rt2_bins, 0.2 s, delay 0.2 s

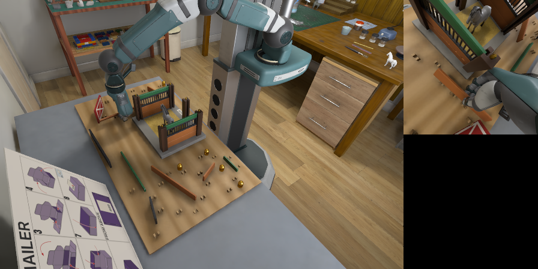R -103 -616 44, -61 -9 -79, 79 5 -61, 0, tips 15 39 124, 24 55 125, 7 55 125. Base. Camera 651 -785 653, -56 43 -70, 56 83 6

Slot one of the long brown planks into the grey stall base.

0 129 129 159 127 128 123 255 128 128 128 128 128 128 128 128 128 128 128 128
